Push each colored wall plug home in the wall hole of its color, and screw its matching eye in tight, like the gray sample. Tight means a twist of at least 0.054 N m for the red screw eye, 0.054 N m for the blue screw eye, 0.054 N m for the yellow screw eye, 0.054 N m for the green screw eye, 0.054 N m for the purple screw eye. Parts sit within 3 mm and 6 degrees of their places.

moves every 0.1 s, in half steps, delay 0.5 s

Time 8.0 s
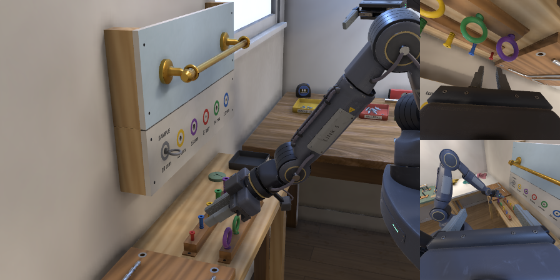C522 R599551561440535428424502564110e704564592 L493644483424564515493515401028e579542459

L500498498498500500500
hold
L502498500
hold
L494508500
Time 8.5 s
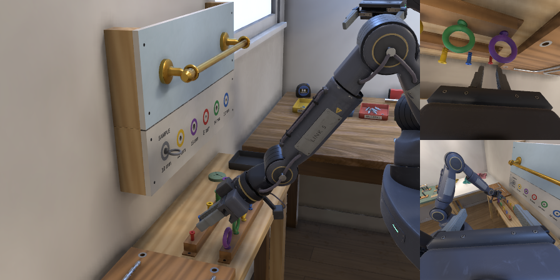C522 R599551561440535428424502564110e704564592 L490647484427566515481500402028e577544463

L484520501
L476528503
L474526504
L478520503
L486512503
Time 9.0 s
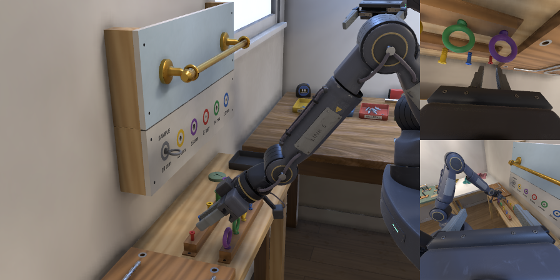C522 R599551561440535428424502564110e704564592 L490647484427566514481500402028e577545464

L494506500
hold
hold
L502498500500500500472
hold
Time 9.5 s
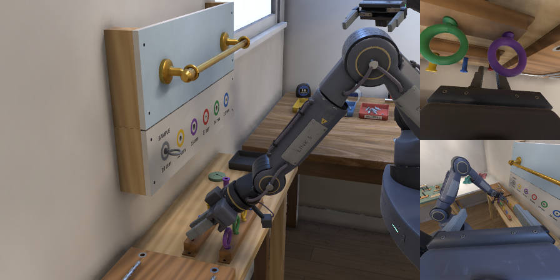C522 R599551561440535428424502564110e704564592 L484653485427567514481500402028e571551466

L500498498
hold
hold
hold
hold
hold
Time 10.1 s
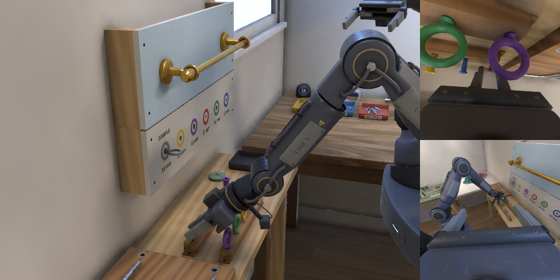C522 R599551561440535428424502564110e704564592 L483654486427567514481500402023e570551466

hold
hold
L504498498
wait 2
L502494498
L502478498
L502456500502498502500
L502430504511494511500
L505416512517492523500
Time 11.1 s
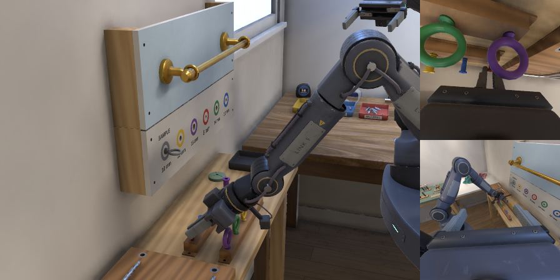C522 R599551561440535428424502564110e704564592 L483654485427566514481500402012e570551465

L507414520522490529500
L512422531524490529500
L519428541524488531500
L523434549524488531500
L528444558524488531500
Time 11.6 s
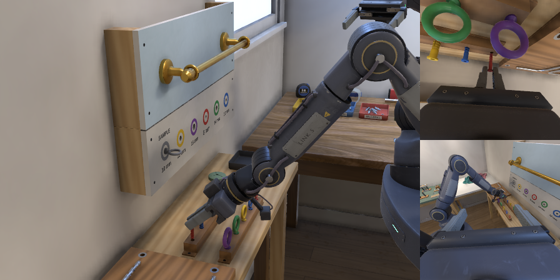C522 R599551561440535428424502564110e704564592 L483645486424564515483502402012e575546465

L530448564524488531500
L534454568524488531500
L534460570522490531500
L537466574524490531500
L535468574524488531500
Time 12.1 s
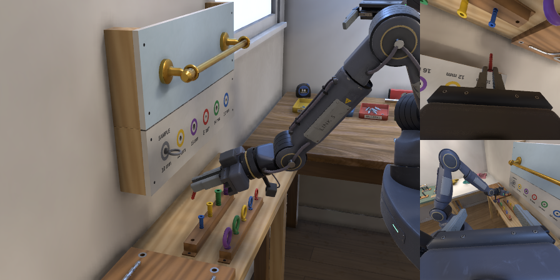C522 R599551561440535428424502564110e704564592 L487625495409538517490519402012e582540464

L535472576524488531500
L535476574524488531500
L532480572524488531500
L530482570524488531500
L526486565522490531500
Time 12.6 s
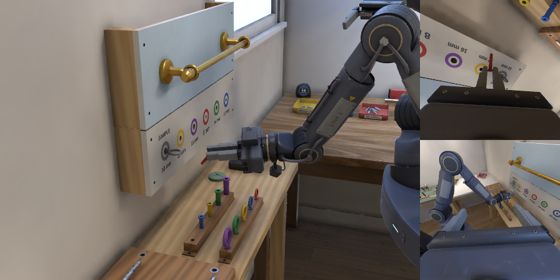C522 R599551561440535428424502564110e704564592 L496614513401509512492537408012e583542478

L524488559524490531500
L517490553524490531500
L513492545524488531500
L506494536524488531500
L500494526522490529500
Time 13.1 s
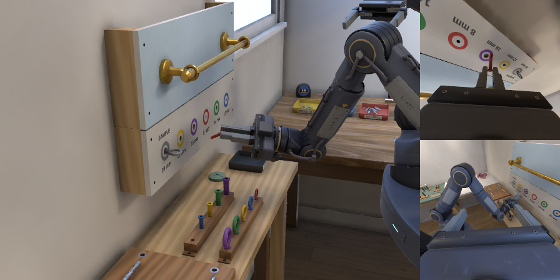C522 R599551561440535428424502564110e704564592 L505608535403477498488556418012e583556502

L495494514517492523500
L494496506511496515500
L496496500506498508500
hold
hold
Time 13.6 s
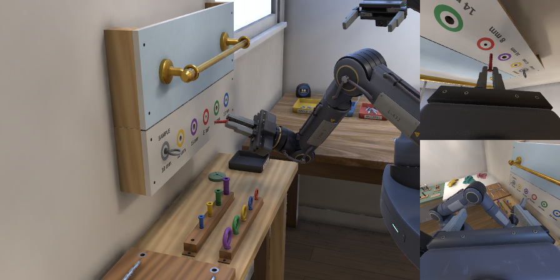C522 R599551561440535428424502564110e704564592 L508606547412456483480567429012e583571514

hold
L494498500
L488498503
L484498505498502500500
L484498505
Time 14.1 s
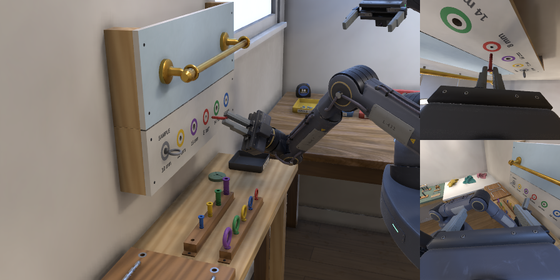C522 R599551561440535428424502564110e704564592 L507605549419447474475571434012e581579518

L484500505
L484500505
L480500505
L478498507
L476498507
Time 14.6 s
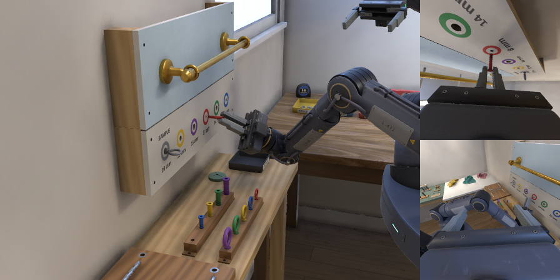C522 R599551561440535428424502564110e704564592 L504605551419447475474570434012e581580518

L480498505
L488498503
hold
hold
hold
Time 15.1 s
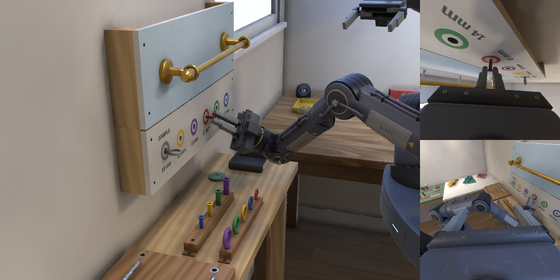C522 R599551561440535428424502564110e704564592 L498605553419447475474570434012e579584518

L500498498497510490510
L500498500493522478500
L500498500490526475500
L502500502490526475500
L500500500490526475500
L502500498490526475500
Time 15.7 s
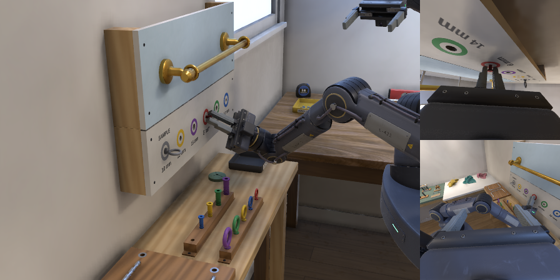C522 R599551561440535428424502564110e704564592 L496605553419447476474570434012e578586519

L506502498490528475500
L510502499493528476500
L512502497491526477500
L514502497490526475500
L512500497490526475500
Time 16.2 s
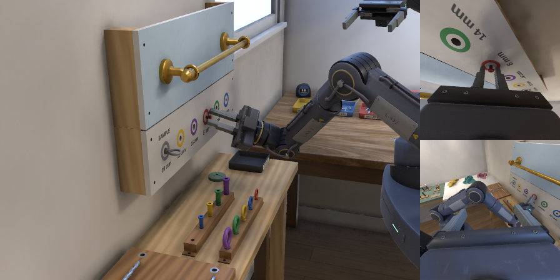C522 R599551561440535428424502564110e704564592 L496606554406467501475570434022e580565508

L510498497491526477500
L506498496495516484500
hold
hold
L500498498500500500478
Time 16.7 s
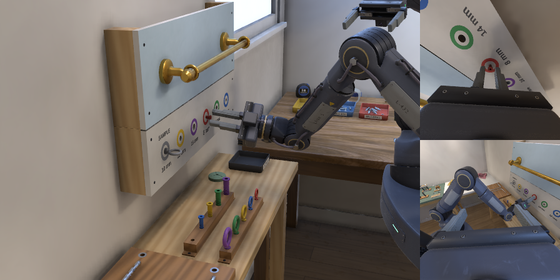C522 R599551561440535428424502564110e704564592 L498607554404490527475571434022e582551494

hold
hold
hold
hold
hold
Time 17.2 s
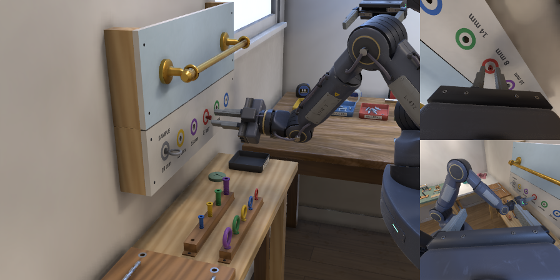C522 R599551561440535428424502564110e704564592 L499607554407501536475571434022e582548489

L500500498
L492500502
L482498505
L478498505
L480498505
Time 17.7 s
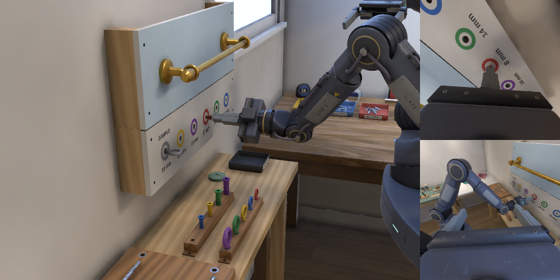C522 R599551561440535428424502564110e704564592 L499607554407501536475571434000e582548489

L480498505
L478498507
L473498510500500502500
L467498510
L467498510
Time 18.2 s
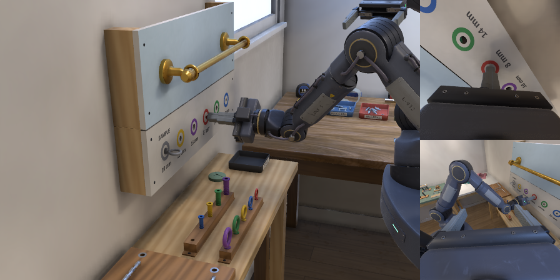C522 R599551561440535428424502564110e704564592 L495607555407500536475571434000e581549490

hold
hold
hold
L486498503
L506498494498500500500
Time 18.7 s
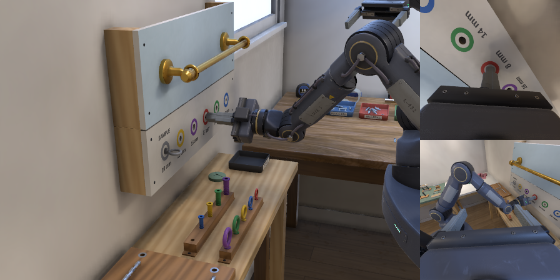C522 R600550560440535428424502564110e704564592 L495607555407500536475571434000e580551491

L535504480490502495500
L560510460479506489530
L558518440471508488500
L540530425467508486500
L523544410463508484500
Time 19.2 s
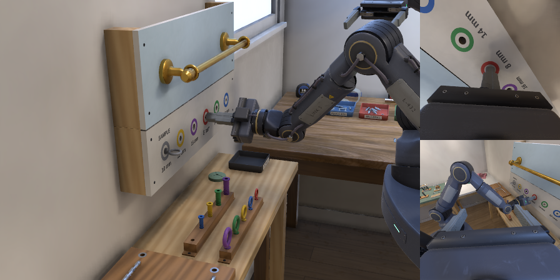C522 R599551561440535428424502564110e704564592 L495607555407500536475570433000e580550490

L512550401463508484500
L502554396465508484500
L494558394467506484500
L486558401469506486500
L480562401467508486500
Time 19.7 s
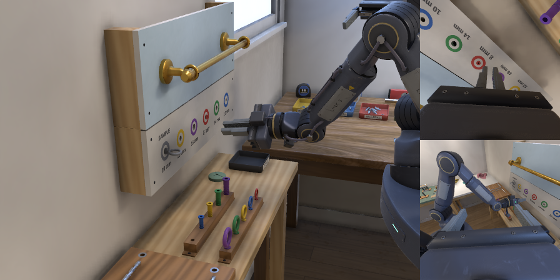C522 R599551561440535428424502564110e704564592 L506614540410521539477553419026e587540478

L474562407465508484500
L469560416465506484500
L468556434465506484500
L469552452467508484500
L474536472473506488500
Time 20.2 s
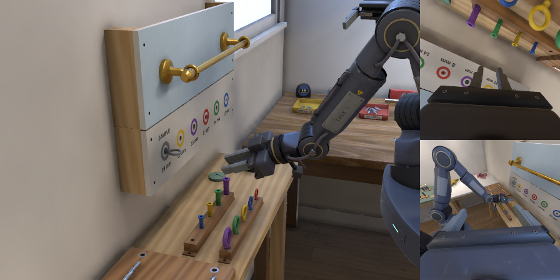C522 R599551561440535428424502564110e704564592 L505628515416542535477532408030e587538467

L483524487479504491500
L494508498
L498502498
hold
hold
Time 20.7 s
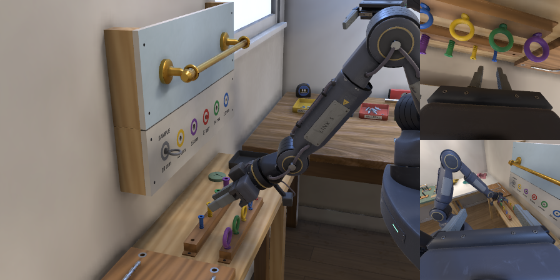C522 R599551561440535428424502564110e704564592 L496643497426563524473506404030e581541465

L492508502
L480518505
L474524508
L478520505
L484514503
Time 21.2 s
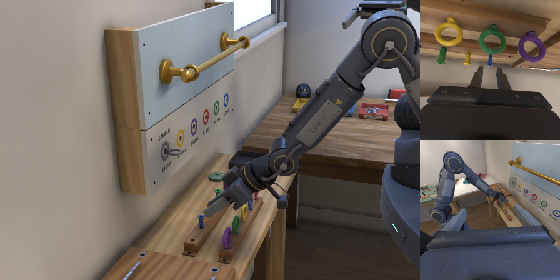C522 R599551561440535428424502564110e704564592 L495645497428566521472500404030e580543469

L490508503
hold
hold
L502498498500500500470
hold
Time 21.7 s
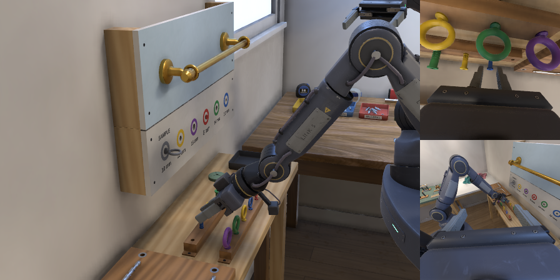C522 R599551561440535428424502564110e704564592 L489651498428566521472500404030e574548471

hold
hold
hold
hold
hold
hold
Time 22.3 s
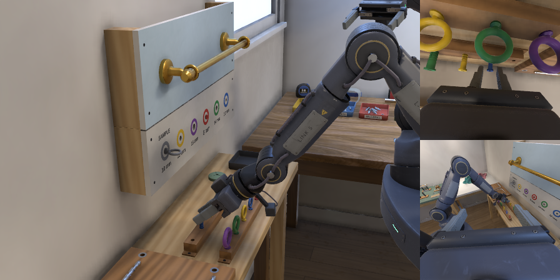C522 R599551561440535428424502564110e704564592 L488651498428566521472500404019e574549471

L502480498
L502458500500500502500
L504446506499506514500
L505446512498512526500
L509448523496514534500
L514450535496516534500
L523452549496516534500
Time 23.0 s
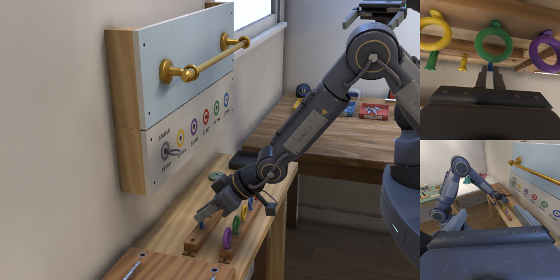C522 R599551561440535428424502564110e704564592 L488649498428566521472500404014e576546471

L530454560496516536500
L534458570496516536500
L537458576496516536500
L541458584496518536500e520508561
L545460587496516536500
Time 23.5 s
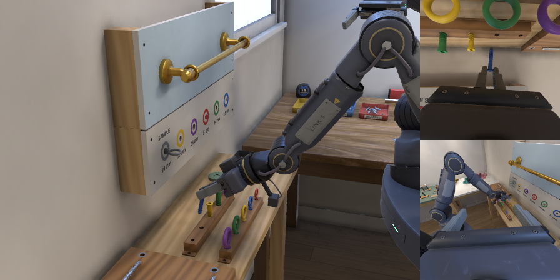C522 R599551561440535428424502564110e704564592 L490636503418550527464491407014e580543471

L548462593496516536500
L548466595496516534500
L548466597498518534500
L550468597498518536500
L548470599496516536500
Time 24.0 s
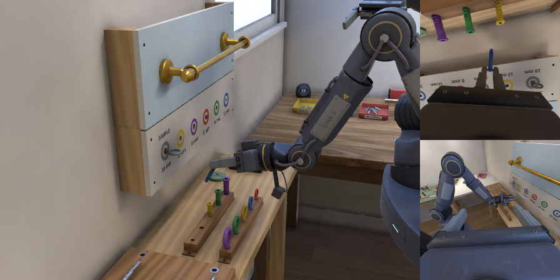C522 R599551561440535428424502564110e704564592 L499625523411523539456474414014e585543483

L548472597496516536500
L544474594496516536500
L541476588496518536500
L535478580496518534500
L531480574496516534500e515542545
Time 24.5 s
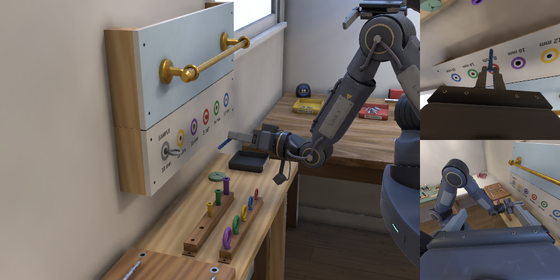C522 R599551561440535428424502564110e704564592 L513615551416493553455454423014e592550504

L526482569496516534500e513546543
L520486559496516534500
L511488547496518536500
L504490536498516534500
L499492522498512526500
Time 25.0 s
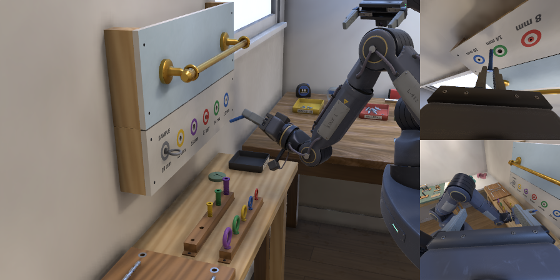C522 R599551561440535428424502564110e704564592 L523609575431470566462438432014e597560517

L499496510497508518500
L498498500499504510500
hold
hold
hold
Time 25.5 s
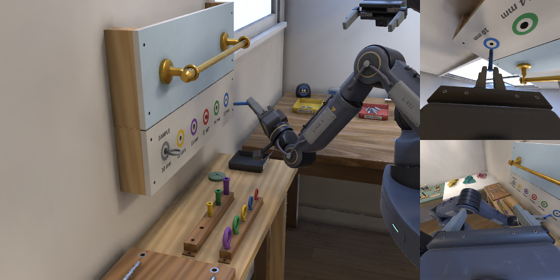C522 R599551561440535428424502564110e704564592 L527606589452455575473426438014e596570523

L494498502
L486498505500502500500
L480500505
L480498503
L482498503
L484498505
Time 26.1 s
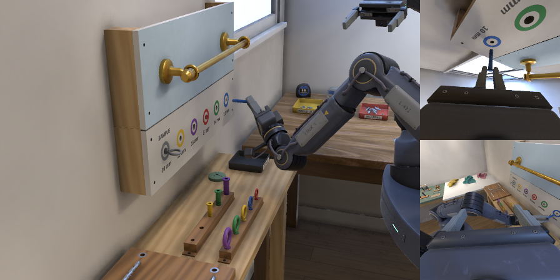C522 R599551561440535428424502564110e704564592 L526606590458452577478423440014e595573524

L480500505
L476498507
L474498508
L476498507
L478498507
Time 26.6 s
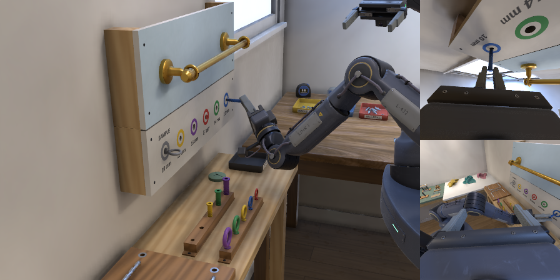C522 R599551561440535428424502564110e704564592 L521606592459452578477423440014e592575524

L482498505
L490498503
hold
hold
hold
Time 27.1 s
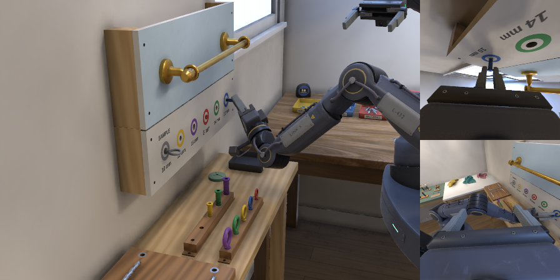C522 R599551561440535428424502564110e704564592 L514606595459452578477423440014e588580523

L500498498497488490510
L500498498495476480509
L500500498491470477500
L500498496491470477500
L500498496491470479500
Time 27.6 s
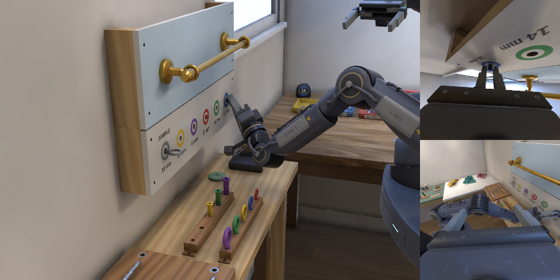C522 R599551561440535428424502564110e704564592 L512606595459452578477423440014e587581523

L500500496491470479500
L504502494493470476500
L508502492493470476500
L509502489491470477500
L509500489491472477500
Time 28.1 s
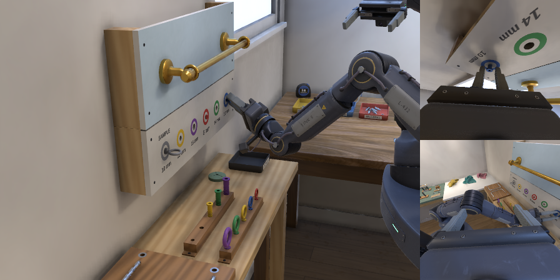C522 R599551561440535428424502564110e704564592 L512606595433468567477423440023e596570523

L509500491493470476500
L508500494493472478500
L506500496495482486500
hold
hold
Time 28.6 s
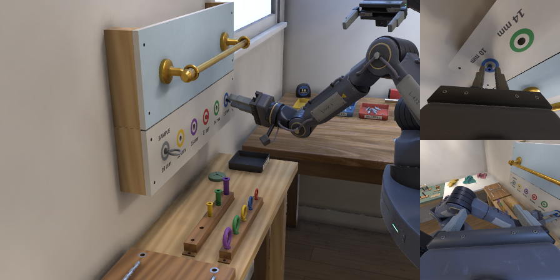C522 R599551561440535428424502564110e704564592 L513607594414487550477423440023e603563523

L500498498500500500477
hold
hold
hold
hold
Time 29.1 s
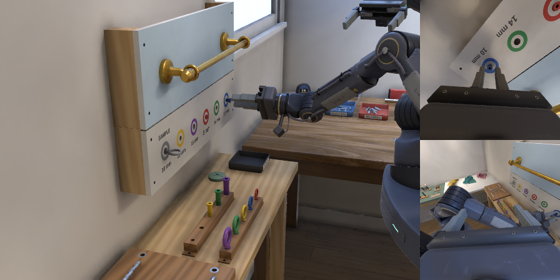C522 R599551561440535428424502564110e704564592 L514607593407500536477423440023e608560523

hold
L498500498
L490500501
L482498505
L480498505
L480498505
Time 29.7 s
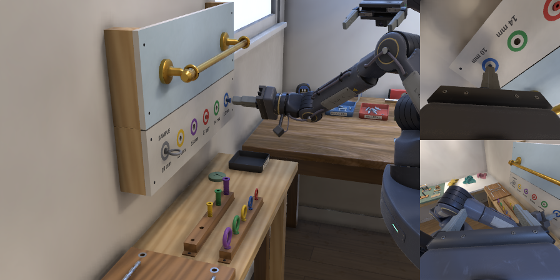C522 R599551561440535428424502564110e704564592 L514607593407500536477423440000e608560523

L480500505
L480498505
L474498508
L469498510
L467498510
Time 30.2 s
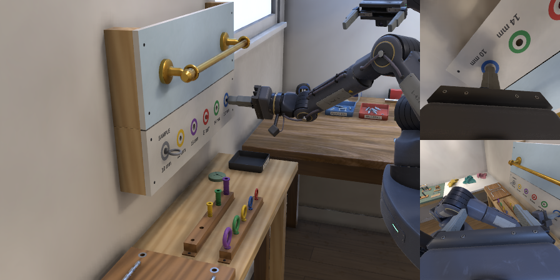C522 R599551561440535428424502564110e704564592 L510607595407500536477423440000e605563523

hold
hold
hold
L486498503
L506498494502500498500
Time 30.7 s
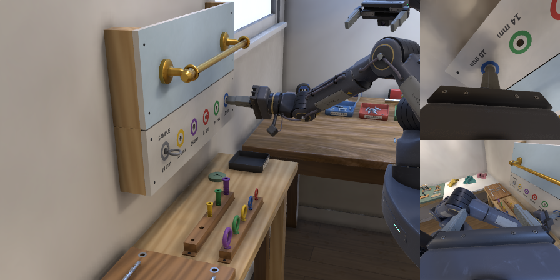C522 R600550560440535428424502564110e704564592 L510607595407500536477423440000e605564523

L531502478505498490500e527470490
L551506457511494481532
L550514431515492475500
L533524410518490471500
L514532397518490469500
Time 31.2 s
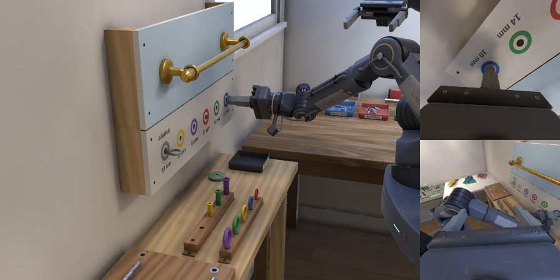C522 R599551561440535428424502564110e704563592 L510607595407500535477423440000e605564523

L502536394516490471500
L493536388514490473500
L489536390515492475500
L484536395513492475500
L480538395513492477500
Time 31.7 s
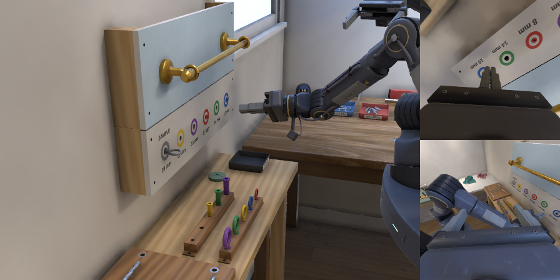C522 R599551561440535428424502564110e704564592 L519611579406515531467437430009e610552516

L478540395513492477500
L476540397513492477500
L472540400513492477500
L468542402513492475500
L464546404514492473500
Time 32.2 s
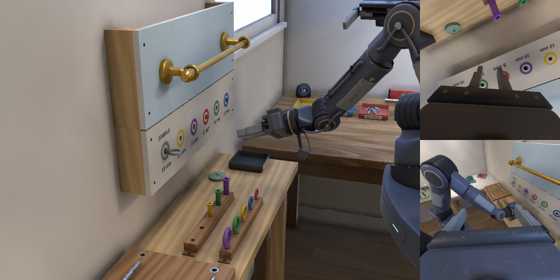C522 R599551561440535428424502564110e704564592 L517621551410534527460456420032e604541500

L464546410516492471500
L463546424518490469500
L465542444518490469500
L476532469513492477500
L485520489509494483500
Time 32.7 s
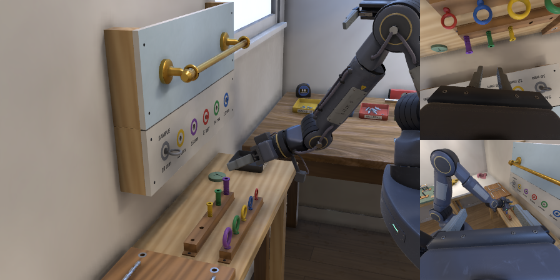C522 R599551561440535428424502564110e704564592 L508634522418551525459477412032e589539478

hold
L500500500502500498500
hold
L500498498
L498500498
